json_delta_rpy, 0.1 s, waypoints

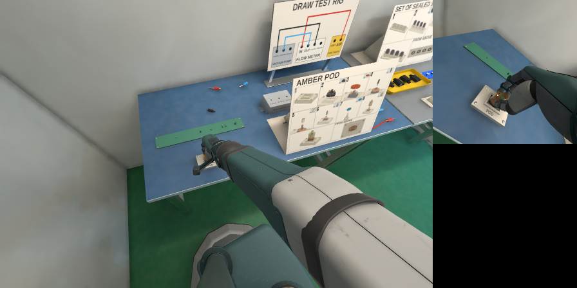R 63 492 57, -10 3 -99, 18 98 1, 13, tips 16 32 124, 25 60 125, 6 61 125. Base. Head 64 60. Camera -31 233 625, 22 44 -87, 90 -44 0

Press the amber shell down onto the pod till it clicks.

{"arm": {"position": {"x": -0.2, "y": 0.1, "z": 0.0}, "rotation": {"roll": -0.1, "pitch": -0.1, "yaw": -0.1}, "grip": 0.00, "thumb": {"thumb_x": 4.9, "thumb_y": 34.0, "thumb_z": -15.8}, "index": {"index_x": -4.6, "index_y": -18.1, "index_z": -7.6}, "middle": {"middle_x": -0.4, "middle_y": -15.1, "middle_z": -7.6}}, "base": {"forward": -0.4, "left": 0.0, "turn_left": 0.0}, "head": {"pan": -0.1, "tilt": 0.0}}
